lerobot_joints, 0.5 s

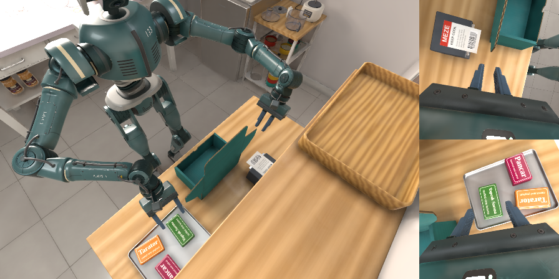R joints 65 53 -75 98 45 -65 57, 587 -287 93, 58 -6 -81, -11 -99 0, 70. L joints 81 33 -72 58 100 -87 -66, 598 189 173, -1 -44 -90, -100 1 1, 23. Torso joints 451. Base. Camera 769 -320 837, -35 40 -85, 72 69 3
{"right_j1.pos": 64.8, "right_j2.pos": 53.0, "right_j3.pos": -75.0, "right_j4.pos": 97.9, "right_j5.pos": 44.9, "right_j6.pos": -64.8, "right_j7.pos": 57.0, "right_grip.pos": 64, "left_j1.pos": 80.8, "left_j2.pos": 32.7, "left_j3.pos": -71.8, "left_j4.pos": 58.0, "left_j5.pos": 100.4, "left_j6.pos": -86.8, "left_j7.pos": -66.4, "left_grip.pos": 21, "t1.pos": 450.9, "forward.pos": 0.0, "left.pos": 0.0, "turn_left.pos": 0.0}

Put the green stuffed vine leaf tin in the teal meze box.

{"right_j1.pos": 61.6, "right_j2.pos": 47.8, "right_j3.pos": -78.2, "right_j4.pos": 85.6, "right_j5.pos": 43.2, "right_j6.pos": -54.3, "right_j7.pos": 53.2, "right_grip.pos": 60, "left_j1.pos": 80.8, "left_j2.pos": 32.8, "left_j3.pos": -71.7, "left_j4.pos": 58.0, "left_j5.pos": 100.4, "left_j6.pos": -86.9, "left_j7.pos": -66.4, "left_grip.pos": 21, "t1.pos": 450.8, "forward.pos": 0.1, "left.pos": 0.0, "turn_left.pos": 0.0}
